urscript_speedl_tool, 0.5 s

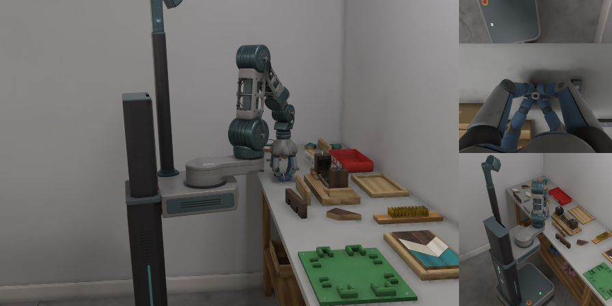R 202 528 1833, 0 100 0, 67 0 74, 15, tips 0 -17 158, 17 0 157, 0 17 158, -17 0 158. Base. Camera 1407, -1 22 97, 100 3 0

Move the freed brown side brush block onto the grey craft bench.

speedl(in_tool([-0.001, 0.001, -0.157, 0.00, 0.00, 0.00]), a=5)
rq_move(124)
set_thumb([0.000, -0.065, -0.001])
set_index([0.065, 0.000, 0.000])
set_middle([0.000, 0.067, 0.000])
set_ring([-0.065, 0.000, 0.000])
set_base([0.000, 0.000, 0.000])
